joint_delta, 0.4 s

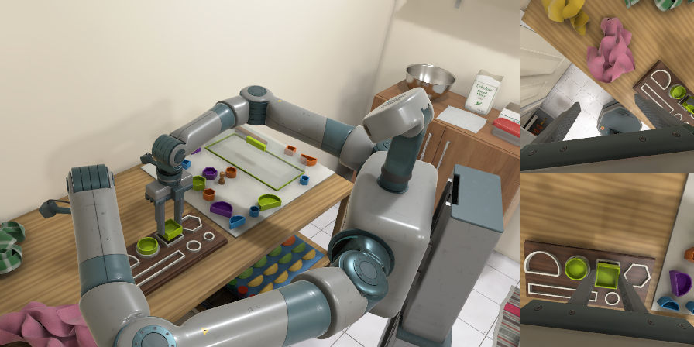R joints 93 15 -95 91 93 -86 97, 609 -1 72, 0 0 -100, -36 -93 0, 51. L joints 111 59 -94 106 104 -100 76, 553 369 226, -1 0 -100, 48 -88 0, 128. Torso joints 641. Base. Camera 86 917 1023, 23 -78 -58, -93 -36 11

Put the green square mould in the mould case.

R492500496498492506499490 B500500500
